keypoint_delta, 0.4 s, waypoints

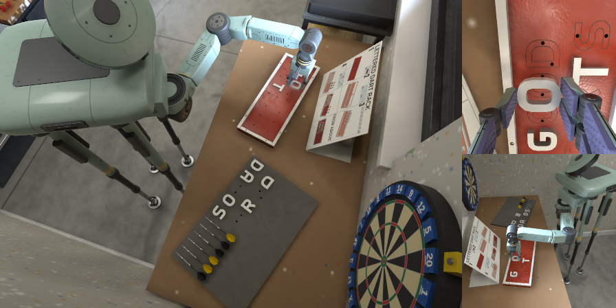R 266 1014 742, -1 100 0, -85 -1 52, 49. Base. Camera 1096, -3 93 37, 100 3 0

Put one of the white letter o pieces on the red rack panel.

R523521549489500509512500494 B500500500
